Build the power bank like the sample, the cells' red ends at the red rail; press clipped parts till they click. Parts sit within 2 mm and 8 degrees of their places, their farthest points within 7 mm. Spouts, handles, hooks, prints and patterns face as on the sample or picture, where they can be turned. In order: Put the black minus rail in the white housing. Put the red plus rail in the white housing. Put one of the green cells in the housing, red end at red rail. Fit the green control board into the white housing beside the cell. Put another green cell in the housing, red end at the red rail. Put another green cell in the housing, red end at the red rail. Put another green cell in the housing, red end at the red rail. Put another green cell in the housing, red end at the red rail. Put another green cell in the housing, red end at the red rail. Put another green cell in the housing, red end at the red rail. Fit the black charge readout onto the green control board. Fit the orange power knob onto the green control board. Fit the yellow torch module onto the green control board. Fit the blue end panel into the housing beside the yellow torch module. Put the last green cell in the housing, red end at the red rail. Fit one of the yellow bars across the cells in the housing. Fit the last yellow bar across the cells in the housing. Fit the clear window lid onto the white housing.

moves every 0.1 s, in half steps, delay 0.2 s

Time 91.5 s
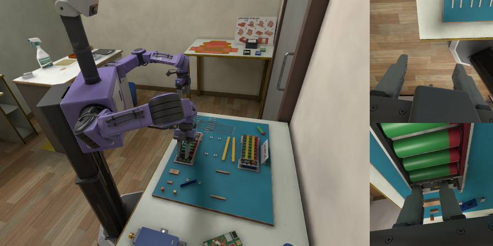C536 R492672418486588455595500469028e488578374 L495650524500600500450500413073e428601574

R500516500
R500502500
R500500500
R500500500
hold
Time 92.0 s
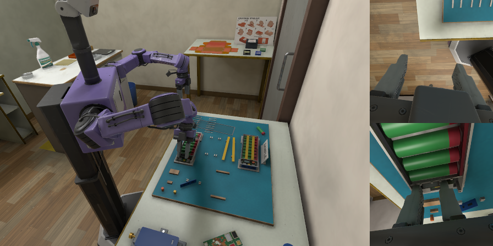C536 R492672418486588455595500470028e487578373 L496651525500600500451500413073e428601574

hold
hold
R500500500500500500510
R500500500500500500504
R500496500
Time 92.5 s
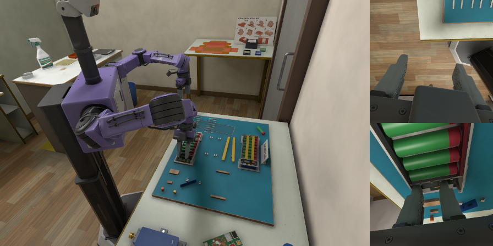C536 R492672418485588455595500470028e487578373 L496650525500600500451500413073e428601574

R498476502504500498500
R500452504512500495500
R503434508535500489500
R505430512557500482500
R505436514565500479500
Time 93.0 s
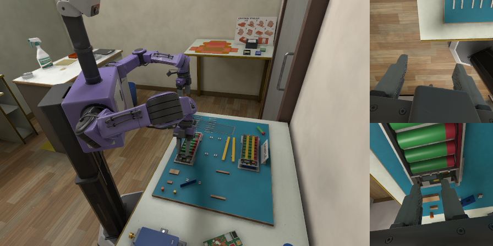C536 R493664419488592463595500470032e484574366 L496651525500600500451500413073e428601574

R503450512559500482500
R503472510537500489500
R503488508
hold
hold
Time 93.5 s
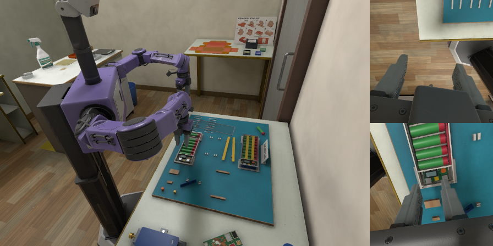C536 R493654421500600500595500470032e473577344 L496650524500600500451500413073e428601574

hold
hold
hold
R498502498
hold
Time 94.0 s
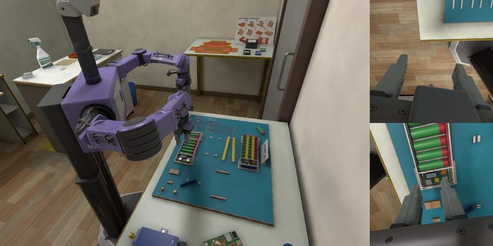C536 R494654421500600500595500470032e473577343 L496650524500600500451500413073e428601574

hold
R500500498
hold
hold
hold
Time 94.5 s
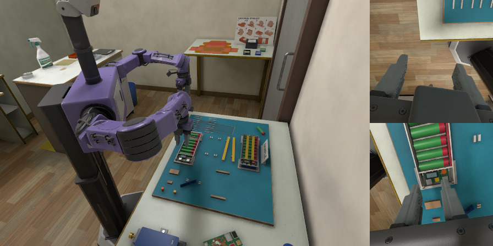C536 R493655421500600500595500470032e472577343 L496650525500600500451500413073e428601574

B500500497
B500500488
B500500474
B500500460
R500500496 L502498496 B500500449
R499500496 L501498496 B500500439
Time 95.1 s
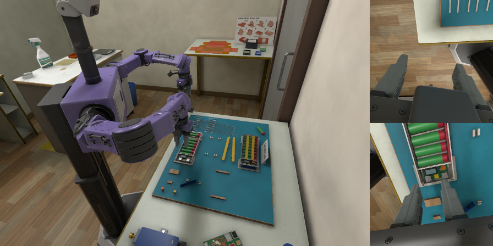C536 R493654418500600500594500467032e469577340 L498651521500600500448500415073e433601573

R499500496 B500500431
L500500498 B500500426
B500500423
L499500498 B500500423
B500500425
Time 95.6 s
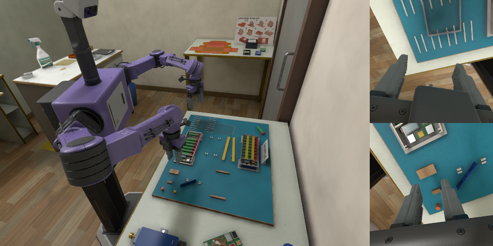C536 R482655393500600500583500444032e436578323 L515650491500600500428500431073e468601556

B500500430
B500500437
B500500447
B500500458
L500500503 B500500471
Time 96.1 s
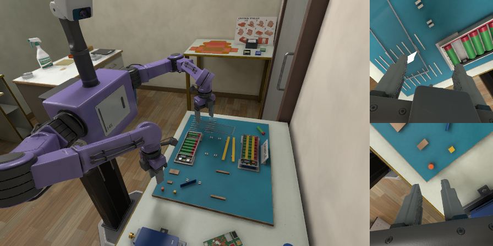C536 R466655371500600500566500424032e405578316 L522650458500600500412500452073e493601534

R501500504 B500500484
L501500504
R503500503 L501500504
hold
hold
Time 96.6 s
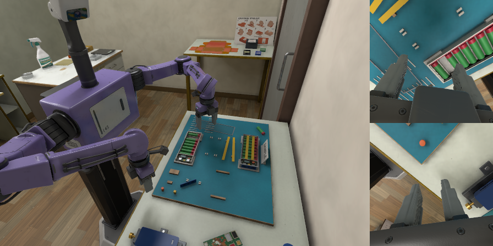C536 R460655366500600500560500420032e398578315 L523650449500600501409500458073e498601528

hold
R515512511500474500492 L511500525
R531526524500448500500 L524500553
R544536537500430500500 L534500575
R546536540500428500500 L537502579
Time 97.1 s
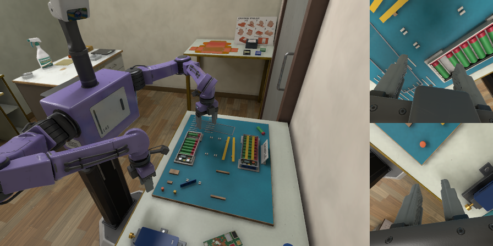C536 R461655367500600500563500422027e399577315 L523650450500600500409500458073e497601530

R539532535500434500500 L532502567
R530526524502448499500 L524500550
R516516513502468499500 L513498528
L505498512
hold
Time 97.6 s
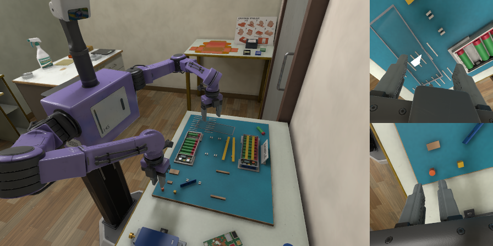C536 R471663375499600500594501465024e414578321 L531651466500600500409500458073e490601539

hold
hold
hold
R502498499
hold
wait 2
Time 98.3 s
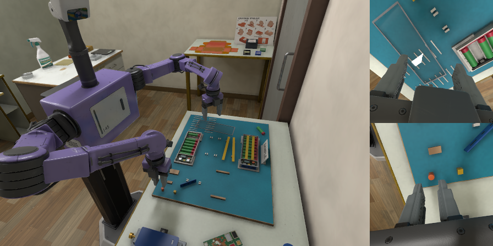C536 R471664375500600500595500470024e415578321 L532650467500600500409500458073e490601540

R500522500
R500542500
R500550500
R500542500
R500524500
hold
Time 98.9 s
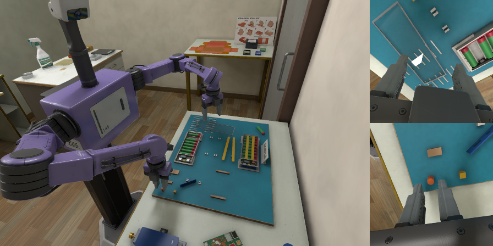C536 R472670375500600500595500470024e417581321 L532650467500600500409500458073e490601540

R500502500
R500500500
hold
R500500500499500498476
hold
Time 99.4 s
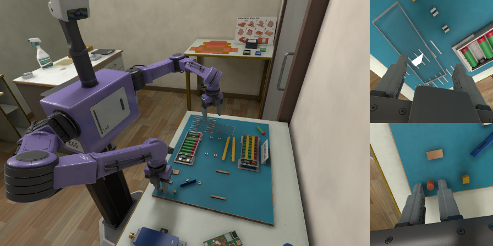C536 R472673375500600500595500470024e418582322 L532650467500600500409500458073e490601540

hold
hold
R500496500
R500478500
R502456506
R519444529
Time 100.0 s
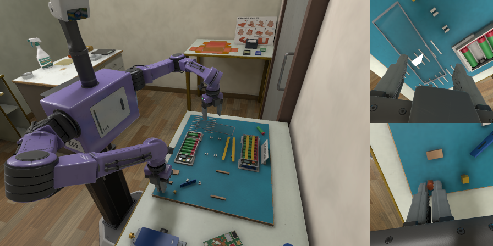C536 R472672375500600500595499470010e417581322 L532650467500600500409500458073e490601540

R537448557
R555466582
R564484595
R566496601
R566500601
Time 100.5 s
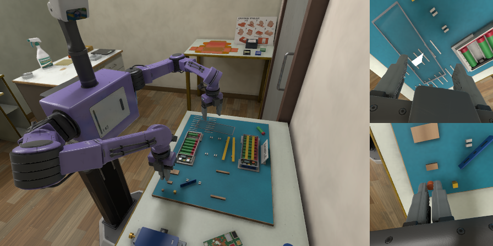C536 R477662383500600499595500470010e423577327 L531650467500600500409500458073e490601540

R565502600
R562504596
R557510588
R549518571
R532528544
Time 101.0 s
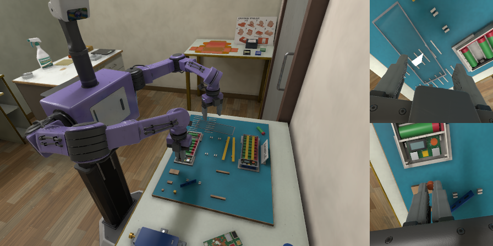C536 R493662406500600499595500470010e441580346 L532650467500600500409500458073e490601540

R517530520
R505522503
hold
R499502498
hold
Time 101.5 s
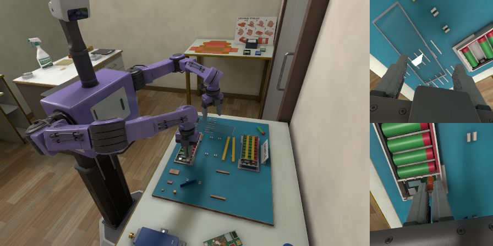C536 R499667417500600500595500470010e448585356 L532650467500600500409500458073e490601540

hold
hold
R500504500
R500508500
R500512500
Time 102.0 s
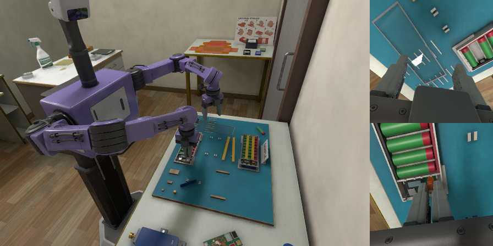C536 R499668417500600500595499470010e448585356 L532650467500600500409500458073e490601540

R500512500
R500512500
R500510500
R499510498
R499510498
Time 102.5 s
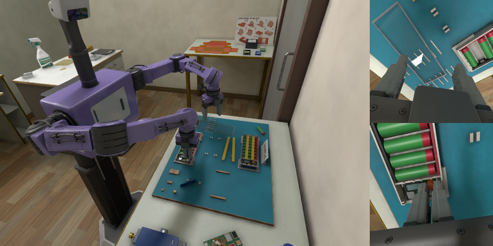C536 R499670417500600500595500470010e448587357 L532650467500600500409500458073e490601540

hold
R500504500
hold
R500500500
hold
R500502500501500502500
R500506500
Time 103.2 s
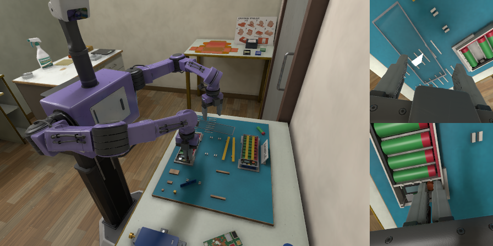C536 R499672417500600500595499470010e449587357 L532650467500600500409500458073e490601540

R500514500
R500520500
R500526500
R500532500
R500536500
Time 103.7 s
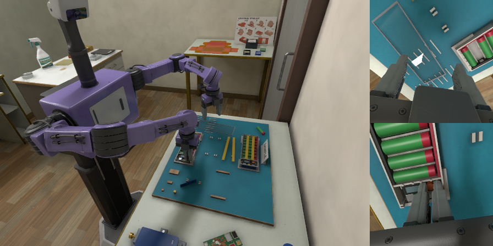C536 R499672417501600500595500470010e449588356 L531650467500600500409500458073e490601540

R500536500
R500532500
R500518500
R500504500
R500500500
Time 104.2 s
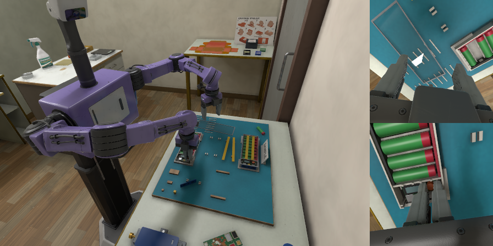C536 R499672417501600500595499470010e449588356 L531650467500600500409500458073e490601540

hold
hold
hold
hold
R500502500500500500510
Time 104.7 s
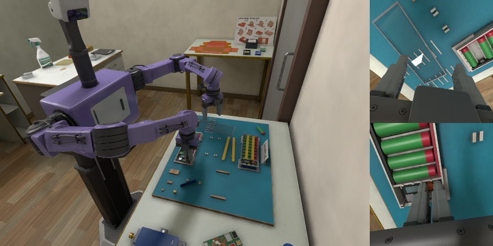C536 R499672417500600500595500470010e449588356 L532650467500600500409500458073e490601540

R500502500500500500504
R502498499
R500478497
R497456490
R485448460
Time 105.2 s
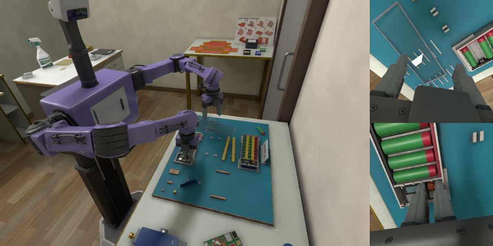C536 R499671416500600500595500470014e448587356 L532650467500600500409500458073e490601540

R474456428
R466476400500498500500
R463492387
R462502383
R462504386498498501500
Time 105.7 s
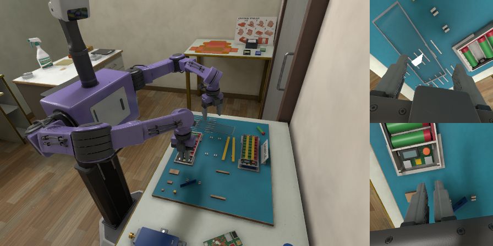C536 R494663400501600500596500471014e439581342 L532650467500600500409500458073e490601540

R464504392
R465504399
R471504412
R476504431
R485502458
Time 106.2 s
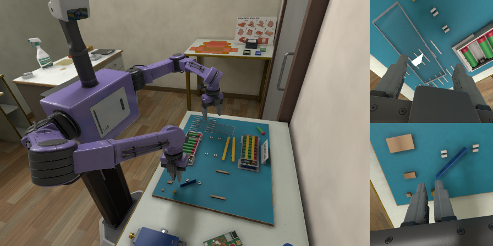C536 R486664376501600500596500472014e424580327 L532650467500600500409500458073e490601540

R493500482498498501500
hold
hold
R501500502500500500500
hold
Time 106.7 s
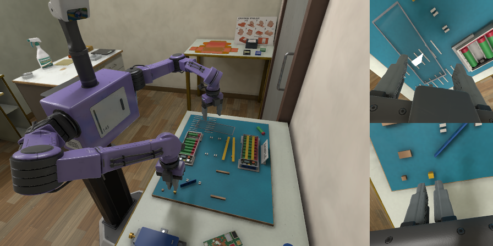C536 R484664371500600500596500473014e421580324 L532650468500600500409500458073e490601540

hold
R500522500500502500508
R500544500500504500500
R500552500500506500500
R502542499
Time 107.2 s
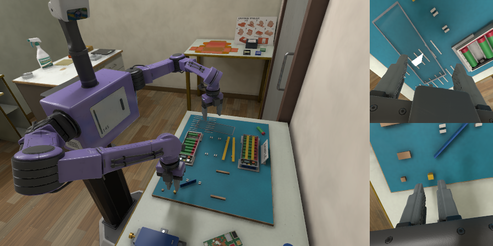C536 R484667371500600500596500472022e422582324 L532650467500600500409500458073e490601540

R499524498
R499512498
hold
R500500500
hold
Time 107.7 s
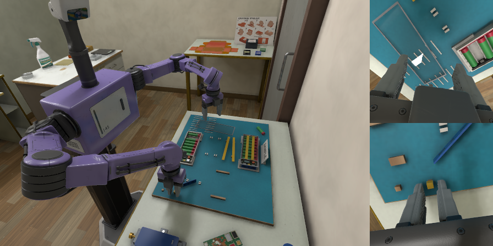C536 R484673371500600500595500470022e423584324 L532650467500600500409500458073e490601540

hold
R498498501
hold
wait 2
R500500500500500500478
hold
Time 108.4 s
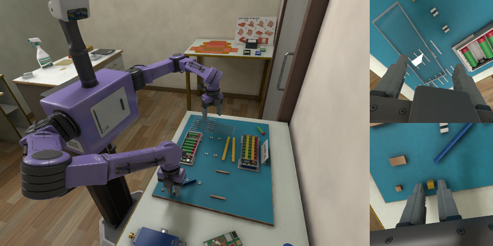C536 R484673371500600500595500470022e423584324 L532650467500600500409500458073e490601540

hold
hold
R500496500
R501474502
R502452509
R508442540
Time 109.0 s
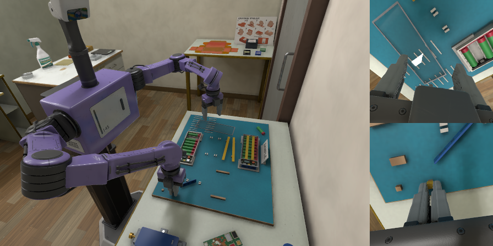C536 R484672371500600500595500470008e423584324 L532650467500600500409500458073e490601540

R517448577
R524468607
R529486622
R528500627
R527504626
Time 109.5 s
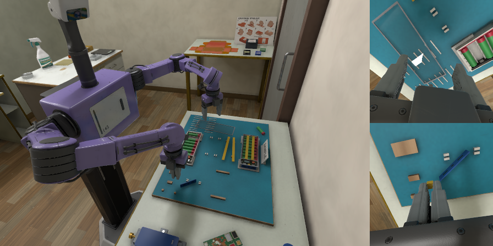C536 R487662385500600499595500470008e428579330 L531650467500600500409500458073e490601540

R524508613
R520516595
R513526562
R508532532
R502524509
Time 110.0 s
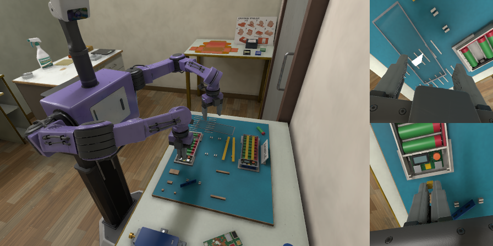C536 R493665413500600499595500470008e444582350 L532650468500600500409500458073e490601540

R500512500
hold
hold
hold
hold
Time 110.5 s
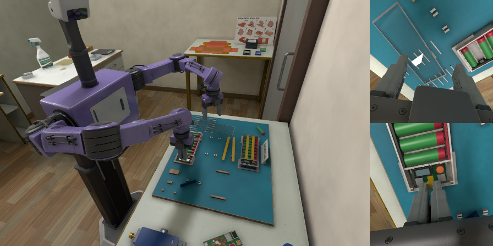C536 R494668414500600500595500470008e445584351 L532650467500600500409500458073e490601540

R502504499
R502508499
R500510500503498500500
R500510500
R499510498500500500500
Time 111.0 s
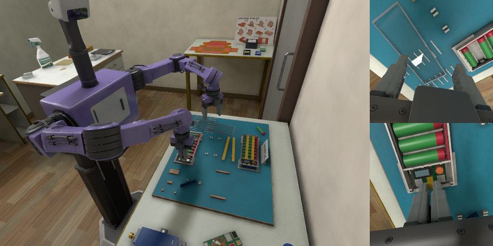C536 R494669414500600500595500470008e446585351 L532650467500600500409500458073e490601540

R499512498
R500512500
R500512500
R500508500
hold
